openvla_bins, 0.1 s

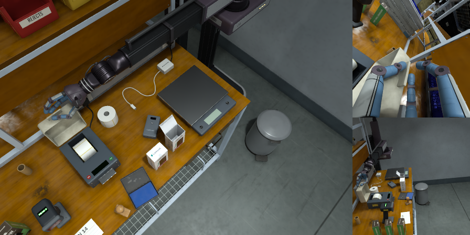R -469 -18 965, -79 61 -2, -61 -79 -6, 25, tips 0 -20 147, 18 10 147, -18 10 147. Camera 1090, 1 -46 -89

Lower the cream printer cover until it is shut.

125 126 131 123 134 126 45 128 128 128 128 128 128 128 128 128
